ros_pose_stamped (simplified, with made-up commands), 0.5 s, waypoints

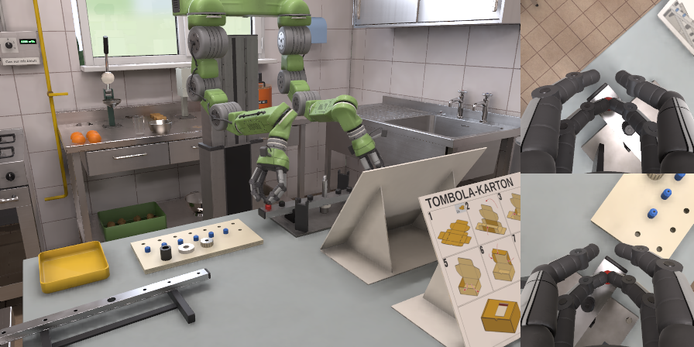R 548 -280 99, 26 -43 -86, -86 -50 -1, 17, tips 18 -16 147, 18 16 147, -18 6 145, -18 -7 145. L 601 151 102, 39 32 -87, 64 -77 0, 16, tips 18 16 146, 18 -16 147, -18 -4 144, -18 9 145. Base. Camera 1504 -951 554, -79 54 -31, 57 82 -1
right_pose: {position: {x: 0.5480, y: -0.2798, z: 0.0987}, orientation: {x: 0.836, y: -0.482, z: 0.228, w: 0.128}}
right_gripper: {position: 0.0166}
right_thumb: {thumb_x: 0.0183, thumb_y: -0.0162, thumb_z: 0.1470}
right_index: {index_x: 0.0184, index_y: 0.0165, index_z: 0.1469}
right_middle: {middle_x: -0.0184, middle_y: 0.0064, middle_z: 0.1450}
right_ring: {ring_x: -0.0184, ring_y: -0.0068, ring_z: 0.1450}
left_pose: {position: {x: 0.6010, y: 0.1510, z: 0.1020}, orientation: {x: -0.907, y: -0.331, z: -0.244, w: 0.087}}
left_gripper: {position: 0.0163}
left_thumb: {thumb_x: 0.0184, thumb_y: 0.0162, thumb_z: 0.1463}
left_index: {index_x: 0.0184, index_y: -0.0161, index_z: 0.1467}
left_middle: {middle_x: -0.0184, middle_y: -0.0037, middle_z: 0.1439}
left_ring: {ring_x: -0.0184, ring_y: 0.0089, ring_z: 0.1454}
base: {forward: 0.0000, left: 0.0000, turn_left: 0.000}

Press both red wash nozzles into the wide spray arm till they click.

right_pose: {position: {x: 0.5477, y: -0.2790, z: 0.0884}, orientation: {x: 0.836, y: -0.482, z: 0.226, w: 0.129}}
right_gripper: {position: 0.0165}
right_thumb: {thumb_x: 0.0183, thumb_y: -0.0161, thumb_z: 0.1470}
right_index: {index_x: 0.0184, index_y: 0.0163, index_z: 0.1470}
right_middle: {middle_x: -0.0184, middle_y: 0.0015, middle_z: 0.1431}
right_ring: {ring_x: -0.0184, ring_y: 0.0028, ring_z: 0.1424}
left_pose: {position: {x: 0.5992, y: 0.1527, z: 0.0891}, orientation: {x: -0.908, y: -0.331, z: -0.242, w: 0.089}}
left_thumb: {thumb_x: 0.0184, thumb_y: 0.0161, thumb_z: 0.1463}
left_index: {index_x: 0.0184, index_y: -0.0160, index_z: 0.1467}
left_middle: {middle_x: -0.0184, middle_y: 0.0013, middle_z: 0.1419}
left_ring: {ring_x: -0.0184, ring_y: 0.0049, ring_z: 0.1443}
base: {forward: -0.0001, left: 0.0000, turn_left: 0.000}
